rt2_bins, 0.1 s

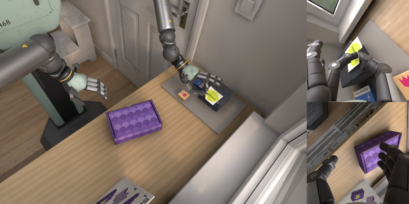R 343 65 911, 29 33 -90, 46 77 43, 93, tips 0 -56 145, 23 55 147, 0 54 147, -23 55 147. L 625 471 881, 87 12 -48, -36 -52 -78, 0, tips 0 8 144, 23 -81 144, 0 -5 146, -23 -86 142. Base. Camera 848 -104 1608, -38 41 -83, 68 73 5

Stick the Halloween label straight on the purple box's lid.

0 128 128 128 128 128 128 67 128 128 128 128 128 128 128 128 128 128 128 128 129 130 133 124 129 128 255 128 128 128 128 128 128 128 128 128 128 130 130 128 128 128
